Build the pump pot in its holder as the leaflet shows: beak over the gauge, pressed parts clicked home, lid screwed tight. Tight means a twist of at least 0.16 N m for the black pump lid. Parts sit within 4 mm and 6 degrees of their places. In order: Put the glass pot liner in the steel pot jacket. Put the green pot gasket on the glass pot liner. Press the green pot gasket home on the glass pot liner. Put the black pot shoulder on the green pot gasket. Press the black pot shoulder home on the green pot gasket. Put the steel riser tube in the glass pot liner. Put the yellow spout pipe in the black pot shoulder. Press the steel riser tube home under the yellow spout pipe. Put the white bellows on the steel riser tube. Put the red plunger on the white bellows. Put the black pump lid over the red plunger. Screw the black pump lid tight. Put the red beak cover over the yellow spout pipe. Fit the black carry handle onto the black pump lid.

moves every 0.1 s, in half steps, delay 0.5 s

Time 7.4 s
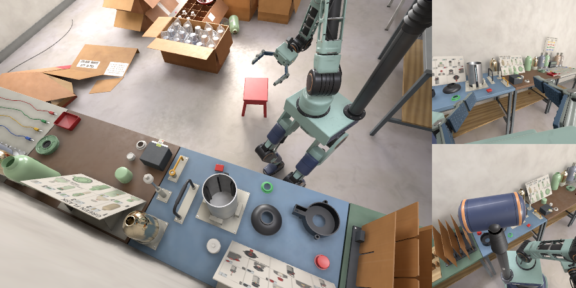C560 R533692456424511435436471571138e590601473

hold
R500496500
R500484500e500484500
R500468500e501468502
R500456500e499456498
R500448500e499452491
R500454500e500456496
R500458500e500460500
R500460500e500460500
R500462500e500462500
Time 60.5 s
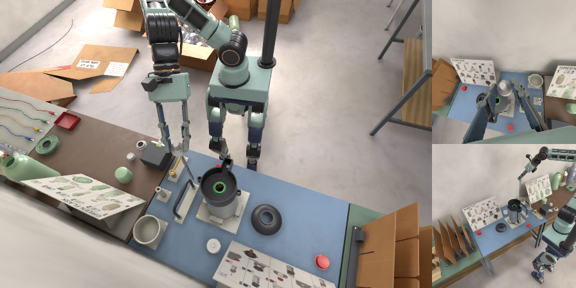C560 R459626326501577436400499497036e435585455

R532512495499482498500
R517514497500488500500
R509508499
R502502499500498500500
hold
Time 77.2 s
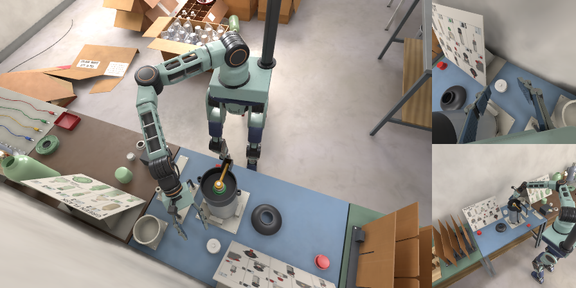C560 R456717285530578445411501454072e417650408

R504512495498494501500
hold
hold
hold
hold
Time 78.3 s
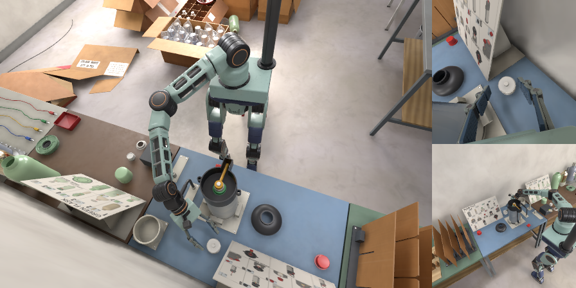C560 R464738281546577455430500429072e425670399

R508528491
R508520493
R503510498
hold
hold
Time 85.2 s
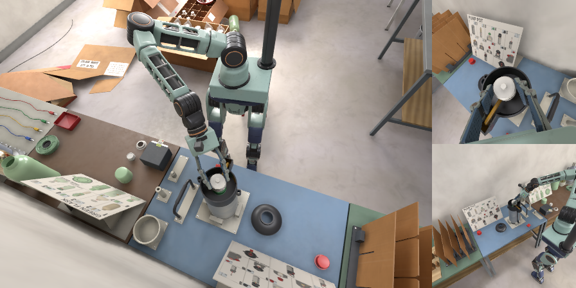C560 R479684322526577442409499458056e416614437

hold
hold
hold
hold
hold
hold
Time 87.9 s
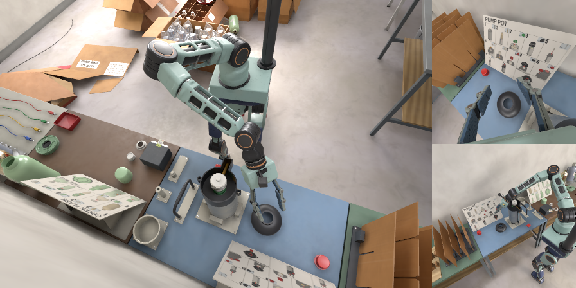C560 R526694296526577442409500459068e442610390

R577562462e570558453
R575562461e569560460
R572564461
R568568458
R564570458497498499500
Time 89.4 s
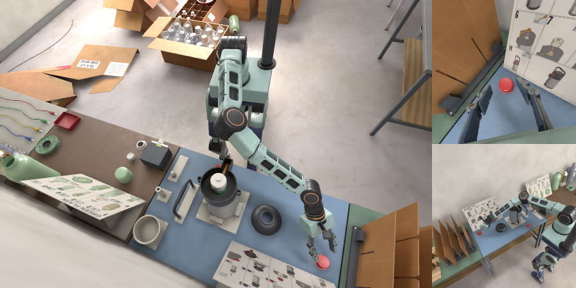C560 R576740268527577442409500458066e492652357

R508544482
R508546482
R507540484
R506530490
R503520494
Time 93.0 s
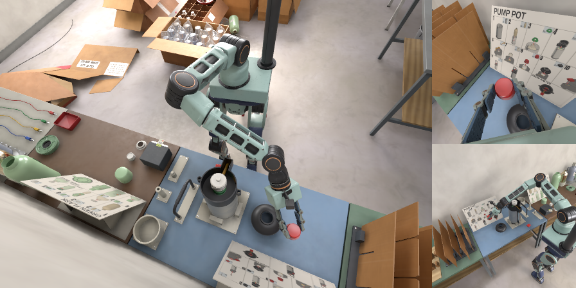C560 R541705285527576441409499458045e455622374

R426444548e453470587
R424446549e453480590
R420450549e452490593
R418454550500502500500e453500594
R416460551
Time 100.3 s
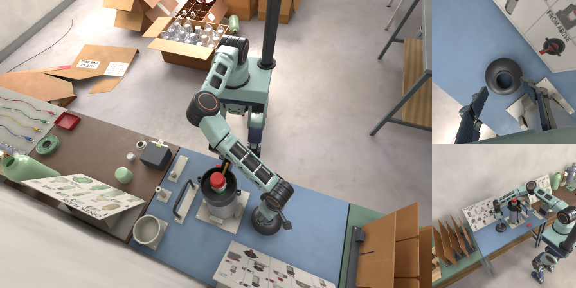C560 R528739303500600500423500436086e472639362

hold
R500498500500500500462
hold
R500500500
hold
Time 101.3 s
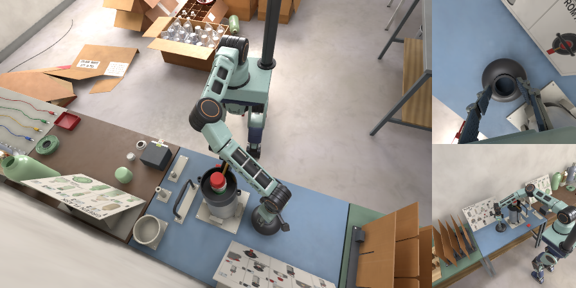C560 R528747303500600500423500436060e473643361

R500472500
R499450498
R497432499500498500500
R497412499
R497402499502496499500
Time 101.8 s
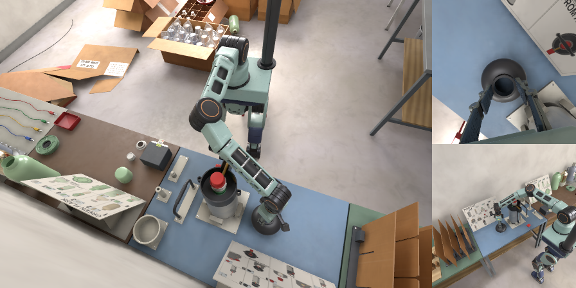C560 R528747303500600500423500436059e473643361

R496398498503492501500e492454514
R492396498501492502500e494456513
R490396499501492502500
R489398502500490500500
R487396501500490500500
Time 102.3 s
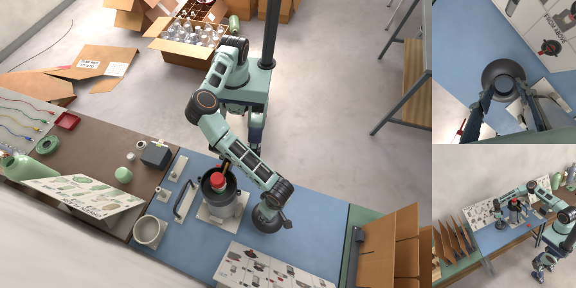C560 R528732302500600499424499436059e471634363

R483398503503490501500
R480400505503492501500
R473404509500492500500
R464406514500490500500
R457410518501490502500e480466530
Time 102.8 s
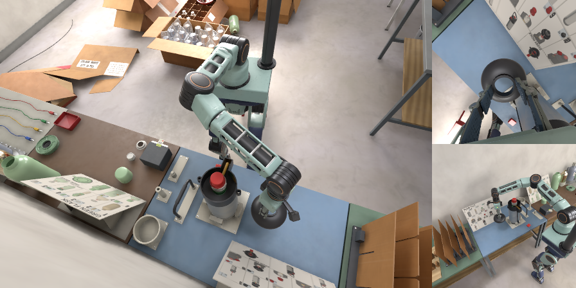C560 R526704302500600499429499429059e468620368

R446418522501492502500
R436428525501492502500
R425436530501490502500
R419446536502490499500
R413462537502492499500
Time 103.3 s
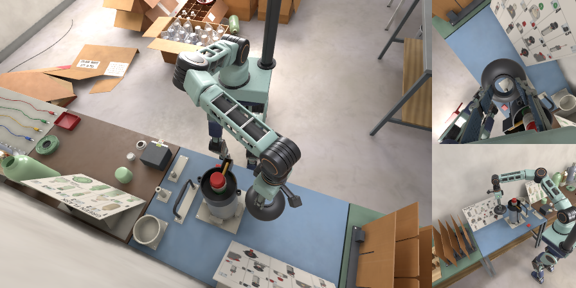C560 R519676305500600499436499423059e466608375

R413474537503492501500
R420492533501492502500e452500544
R433506527501492502500
R456516516
R479520508501498502500
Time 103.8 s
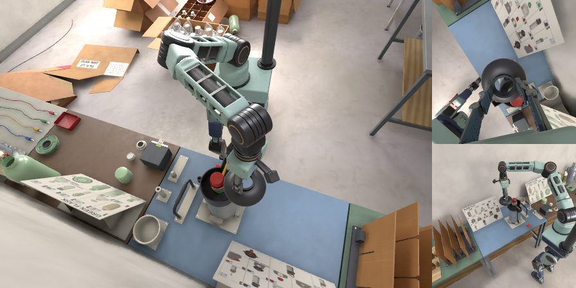C560 R500657312499600499443498418059e455599387

R493514504501498502500
R498504501
hold
hold
R500512500
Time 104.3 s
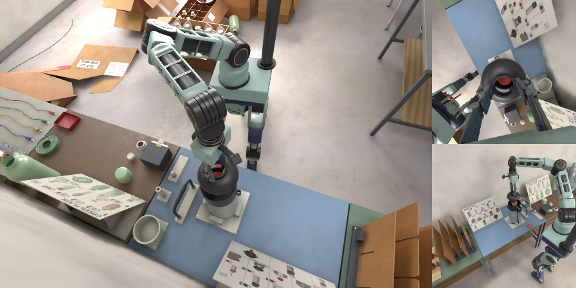C560 R481655320499600499449498414059e443598399

R499526498
R499542498
R501552497
R500550500
R500540500
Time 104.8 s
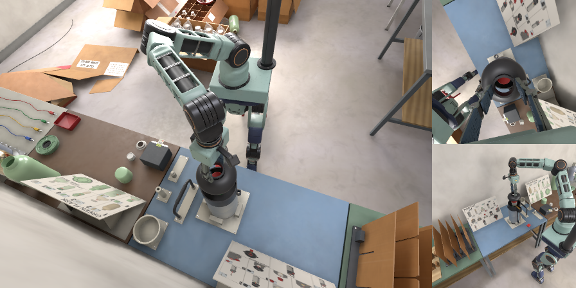C560 R480657321498600500450499414059e442599399

R500530500
R500522500
R501520502
R501516502
R500508500
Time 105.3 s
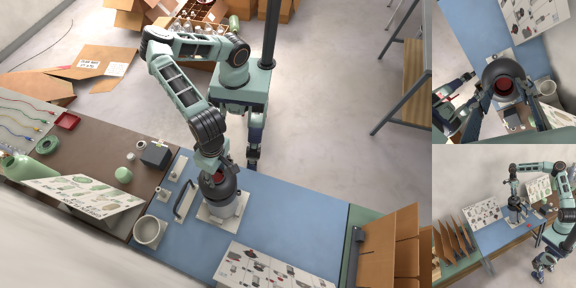C560 R480669320498600500450499414059e440603398

hold
R500502500
hold
R500502500500504500500
R500502500500522500500e497500502
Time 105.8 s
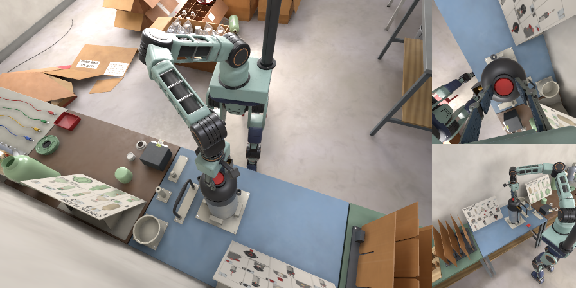C560 R480675320498600500450499414059e439605397

R501502502498546501500
R499502503497574499500
R499502503497596499500
R501502502498604501500
R501502502498608501500e523470508
R500502500498608501500
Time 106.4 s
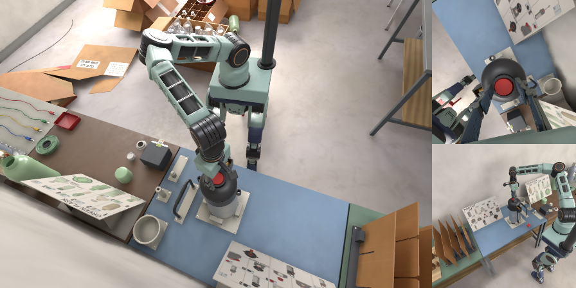C560 R480675320498600500440499420059e439605397

R500500500498606501500
R503500501498606501500
R503500501498606501500
R501500502497608499500
R502500499497608499500e528476505
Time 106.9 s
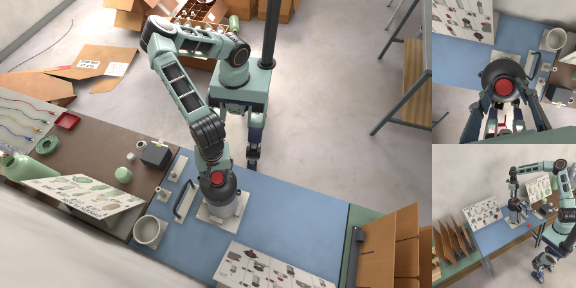C560 R480675321499600499400499501059e443597400

R502500499497606499500
R501500497497606499500
R501500497496606500500
R501498497496608500500
R499498498496606500500
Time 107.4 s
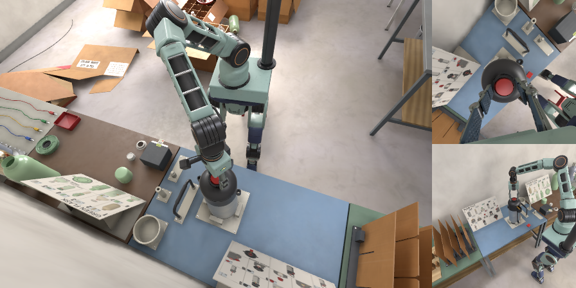C560 R480676321498600500449499586059e452588402

R499498498494604501500e527480507
R499498498495586503500
R499498498497566502500
R499498498497536502500
R500498500498512504500
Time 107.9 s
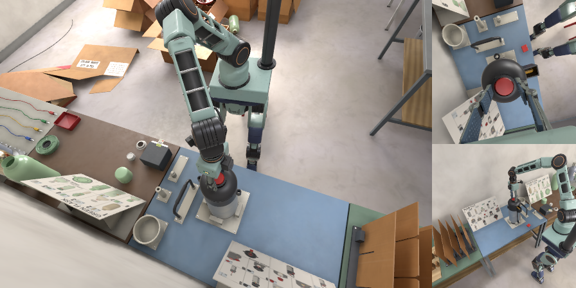C560 R480676320499600501547500588059e461582402

hold
hold
R500498500499500503514
hold
hold
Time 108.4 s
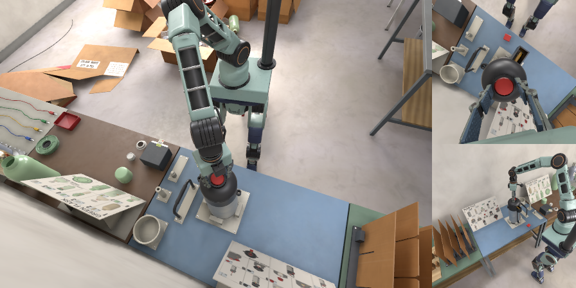C560 R480676320500600500589500545059e465579403

R500500500
R498500501501492502500
R500500500501456502500
R500502500501420502500
R498502501503402501500
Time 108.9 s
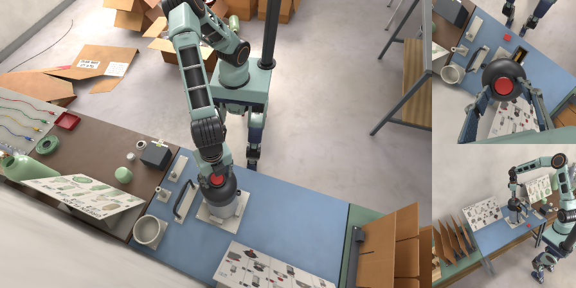C560 R480676320499600499589501545073e466579403

R499502503503398501500
R501500502502402499500e465520499
R501502502502400499500
R498502501501400502500
R500500500501400502500
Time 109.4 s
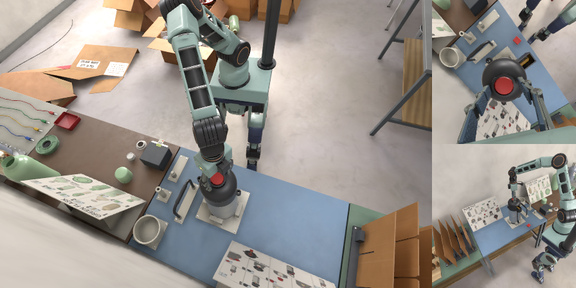C560 R480676320498600499563502577073e464580403

R503500501503400501500e466528494
R500502500503402501500
R498502501502402499500
R501500502502400499500
R500500500501398502500
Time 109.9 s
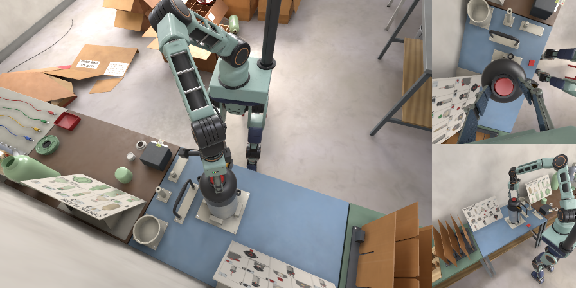C560 R480676321498600499473500596073e455585402

R499502498501400502500e472534491
R500502500503402501500
R500502500503400501500
R500502500502398499500
R500500500502398499500
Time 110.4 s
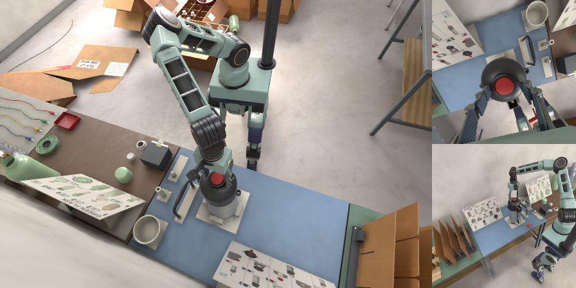C560 R480676321499600499405499532073e447592401

R500500500503400501500e481534490
R500502500501402502500
R500502500501400502500
R500500500503400501500
R502500499502400499500e489534488
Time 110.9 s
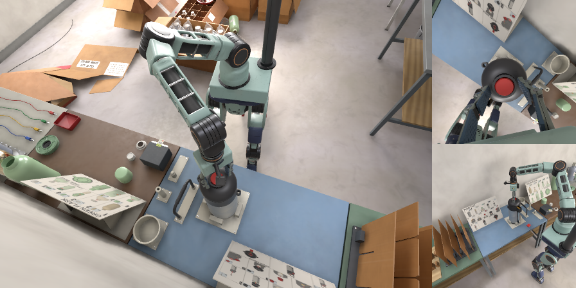C560 R480676320499600499419498441073e441601399

R502502499502400499500
R500502500503400501500
R502500499501402502500
R502500499501414502500e493524492
R501500502502432499500
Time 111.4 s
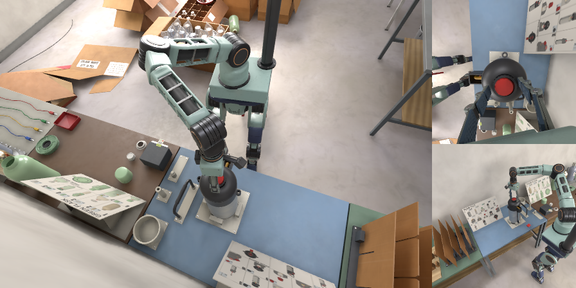C560 R480676320498600499492499400073e436609396

R500502500502458499500
R500500500500478500500
hold
R500500500501498502500
R500500500500500500475
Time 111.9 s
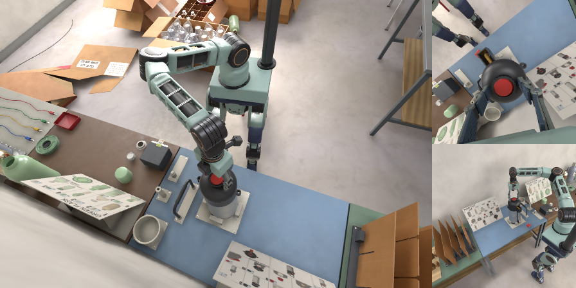C560 R480676320498600499578501438073e434617394

R500500500500500500500
hold
hold
hold
hold
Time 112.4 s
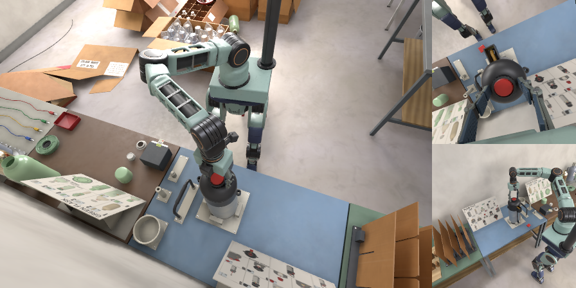C560 R480676320498600499587501451073e434618393

hold
hold
R502502499500522500500
R502502499500548500500
R500502500500576500500e503486505
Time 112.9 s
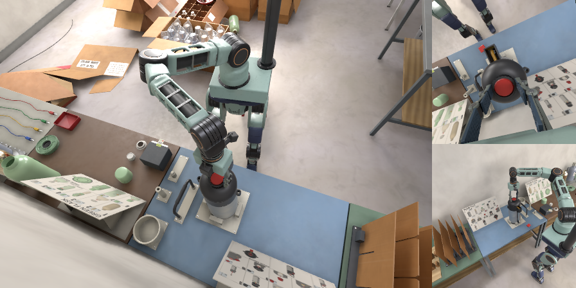C560 R480676320498600499587501451059e433618393

R500502500497598499500
R500502500497604499500
R498500501497604499500
R498500501497606499500e507474512
R498500501497608502500
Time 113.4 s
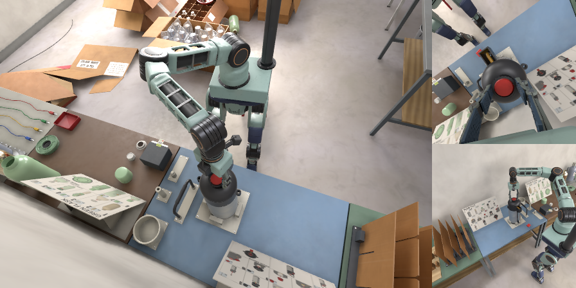C560 R480676320498600500572501431059e434617394

R498500501497608502500
R498500501497606502500e511470512
R497500499497608502500
R499500498497606502500
R500500500497608502500
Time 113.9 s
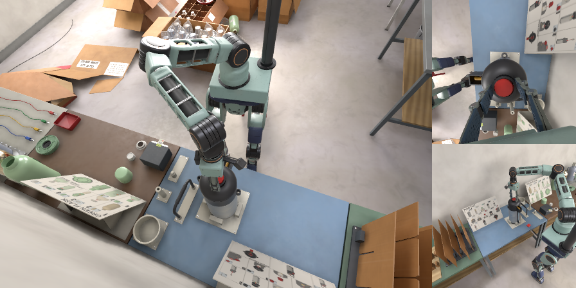C560 R480676320499600500480500402059e436610396

R499500503498608504500
R499500503498606504500e526466508
R500500500498606504500
R500500500499606503500
R501500502501606502500
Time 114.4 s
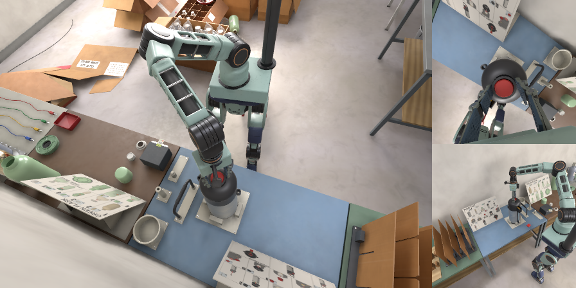C560 R480676320500600500410500456059e440602398

R503498501501608502500
R503498501501606502500e532474500
R503498501500606500500
R500498500500606500500
R502498499500608500500
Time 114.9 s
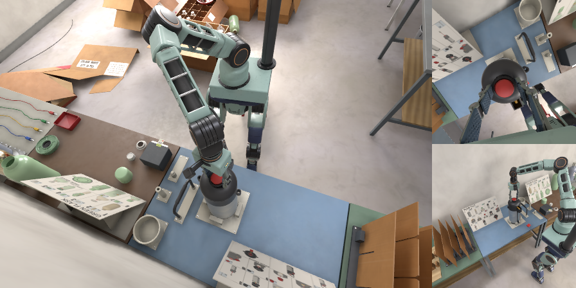C560 R480677320500600499422501563059e447592401

R502498499498608501500
R502498499497604499500
R501498497497600499500e524486502
R501496497497574499500
R499496498498546501500
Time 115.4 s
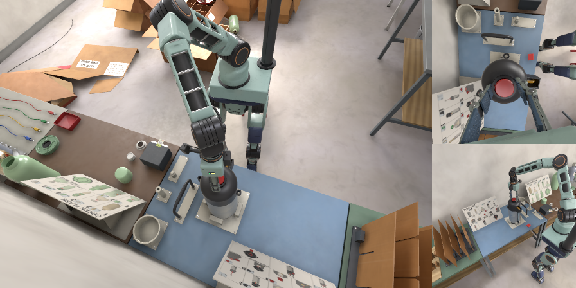C560 R480677321499600499514501599059e456584402

R499496498498526501500
R499496498498516501500
R500496500498508501500
hold
hold
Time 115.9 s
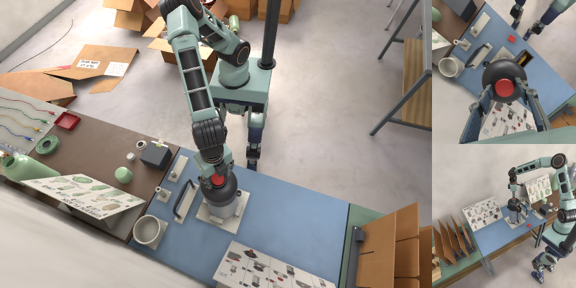C560 R480677320499600500584501555059e464580402

hold
hold
hold
R500494500
R500492500
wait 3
R500494500500500500514
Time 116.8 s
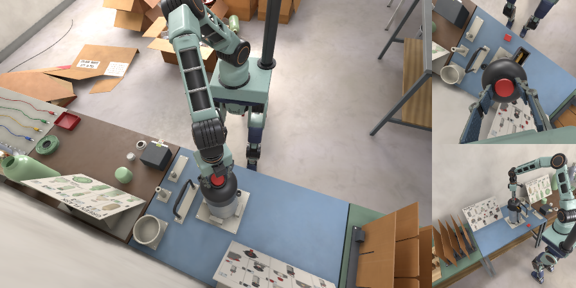C560 R480677320499600500589501545059e465579402

hold
hold
hold
R501502502500478500500
R501502502500438500500
R498502501501412502500
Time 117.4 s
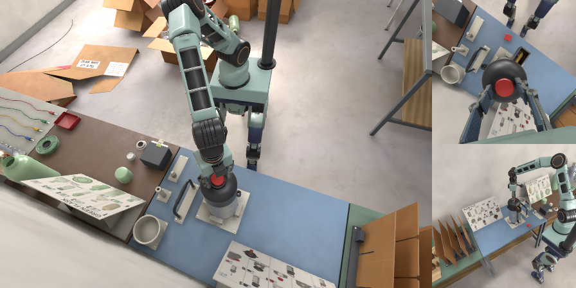C560 R480677320499600500589502545063e466579402

R498502501503404501500
R501500502503404501500e467520498
R501500502501402502500
R498500501501404502500
R500502500503402501500
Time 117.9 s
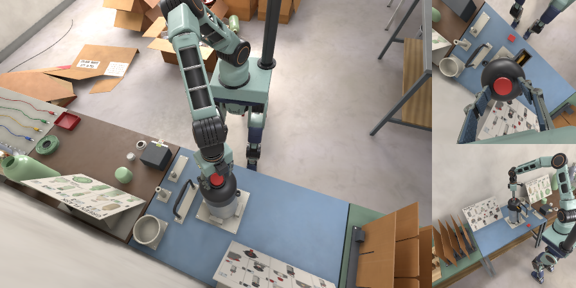C560 R481676320499600499577502564073e464580403

R500502500503404501500e466528494
R498500501503402501500
R498500501502412499500
R500502500500426500500
R500502500500446500500
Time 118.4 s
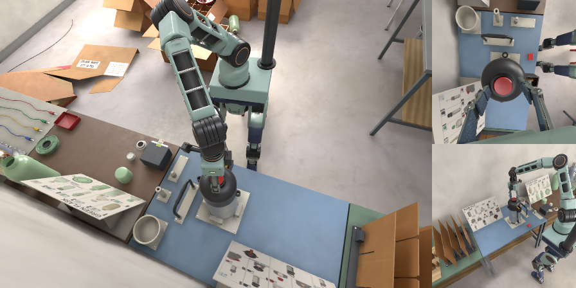C560 R480676321498600499495501600073e456584402

R501500502500468500500
R500500500500486500500
hold
hold
R500500500500500500475
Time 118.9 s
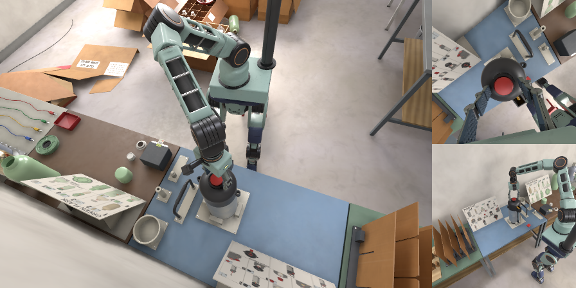C560 R480676321498600499421499562073e448591401

hold
hold
hold
hold
hold
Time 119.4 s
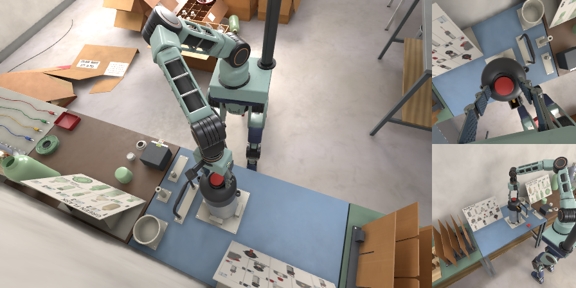C560 R480676321499600499413499549073e447592401

hold
hold
hold
hold
R502504499
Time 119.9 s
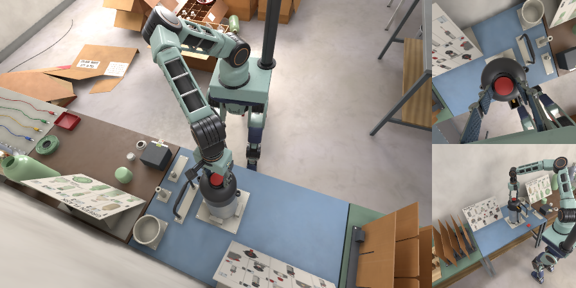C560 R480676321499600499413499549060e447592401

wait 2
R502504499500522500500
R502504499500544500500
R502504499500544500500
R500504500500538500500e505494501
R500504500500536500500
R500504500500536500500
R500500500500488500500
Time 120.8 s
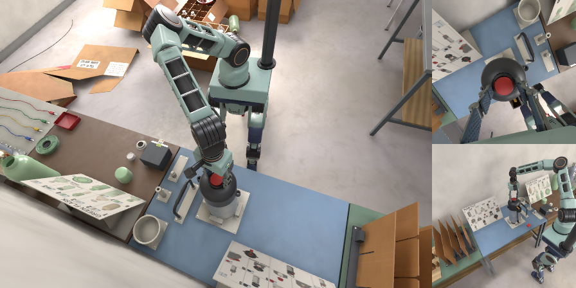C560 R480676321498600499419499558059e448592401

hold
hold
hold
hold
R498500501500500500520
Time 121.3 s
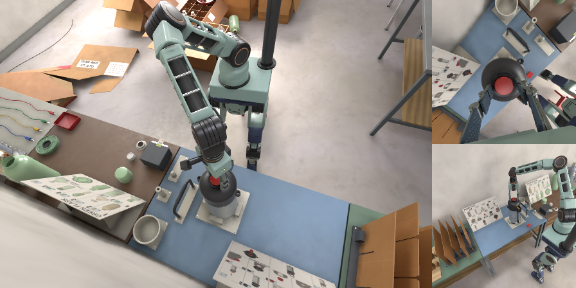C560 R480676320498600500440499580059e451589401

hold
hold
R500500500500498500500
hold
hold
hold
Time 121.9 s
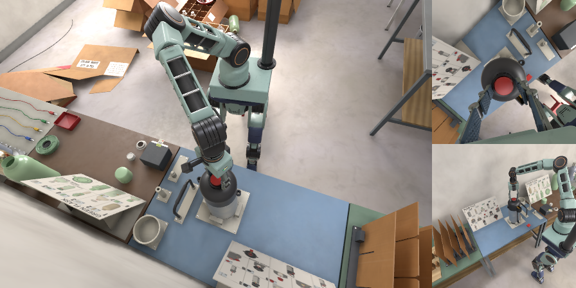C560 R480676321498600500432499574064e450590401

hold
R502486499
R500472500
R500464504
R500464512
R501474534500494500500
R502488555497486499500
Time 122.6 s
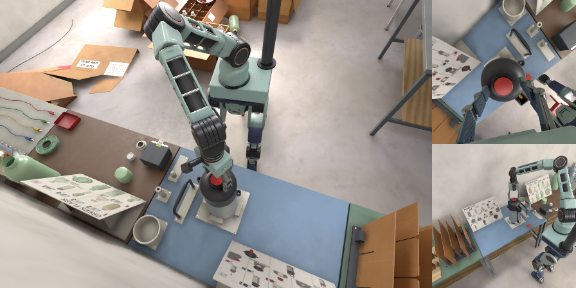C560 R480676321498600500432499573080e450590401

R500502567496476498500e480478565
R500512567496468498497e472488563
R499518558496464498500e471496554
R500522551496464498495e472504547
R498526545497464499500e469510539
